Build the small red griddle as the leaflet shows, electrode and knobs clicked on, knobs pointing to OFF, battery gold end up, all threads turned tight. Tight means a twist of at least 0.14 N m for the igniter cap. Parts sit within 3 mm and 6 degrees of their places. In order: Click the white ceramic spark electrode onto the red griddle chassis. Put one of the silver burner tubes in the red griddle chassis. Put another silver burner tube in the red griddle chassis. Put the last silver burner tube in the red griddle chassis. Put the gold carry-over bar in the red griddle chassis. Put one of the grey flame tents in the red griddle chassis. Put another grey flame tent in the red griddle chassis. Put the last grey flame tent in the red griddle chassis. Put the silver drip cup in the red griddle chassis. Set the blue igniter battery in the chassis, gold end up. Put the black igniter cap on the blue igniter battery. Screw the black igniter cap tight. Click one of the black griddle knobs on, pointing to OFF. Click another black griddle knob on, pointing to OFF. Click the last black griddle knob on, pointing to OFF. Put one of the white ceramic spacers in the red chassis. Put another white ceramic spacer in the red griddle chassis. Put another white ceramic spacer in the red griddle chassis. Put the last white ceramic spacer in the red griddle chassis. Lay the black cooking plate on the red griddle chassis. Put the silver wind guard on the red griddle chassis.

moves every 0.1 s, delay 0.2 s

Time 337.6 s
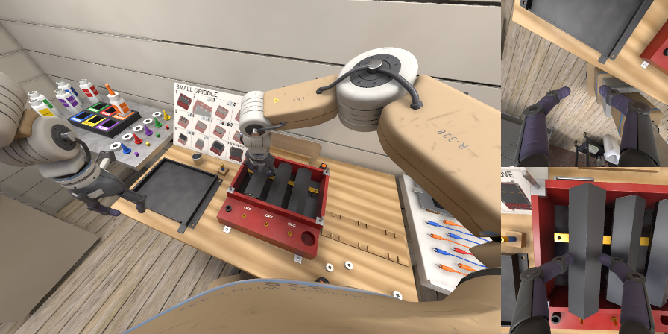C551 R510624347509597525593501464037t500476644i500530646e548530311 L422599296500600500599500516044t500531646i500470647e384504266

hold
R501497499500500499500
R500496499500501497500
R500498500
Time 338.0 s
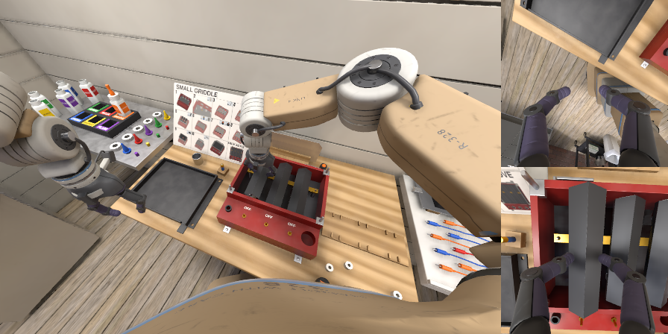C551 R510624347509597525593501464037t500476644i500530646e547530311 L422599296500600500599500516044t500531646i500470647e384504266

R500501499
R502504499
R502504499
R502504499
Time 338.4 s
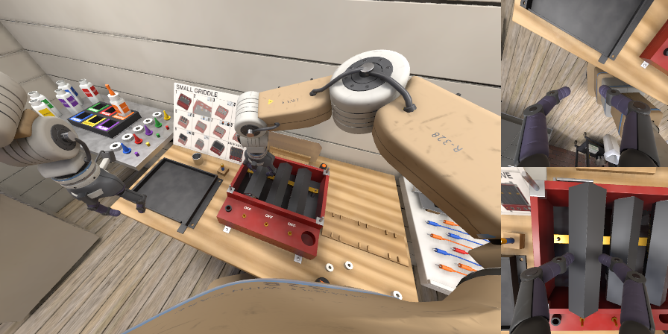C551 R510624347512596524593498463037t500476644i500530646e545531310 L422599296500600500599500516044t500531646i500470647e385504266

R501504499
R501504498
R501504499
R501504499
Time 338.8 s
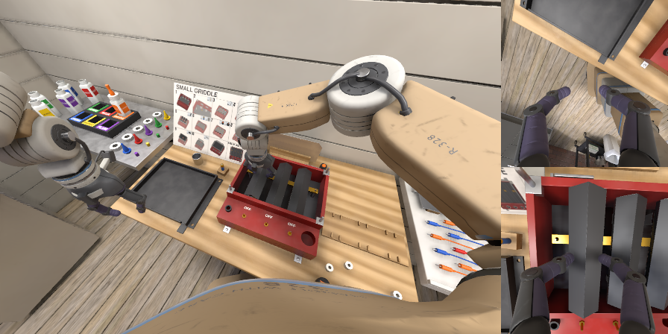C551 R510626347512596524593498463037t500476644i500530646e544532310 L422599296500600500599500516044t500531646i500470647e384504266

R502504499
R502504498
R501504498
R501504498
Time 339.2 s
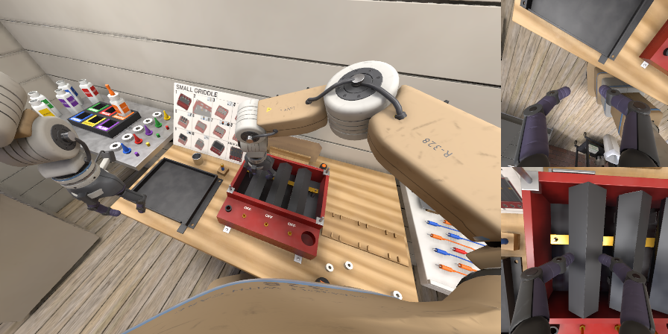C551 R510629347512596524593498463037t500476644i500530646e544534310 L422599296500600500599500516044t500531646i500470647e384504266

R501504499
R502502499
hold
R502498499
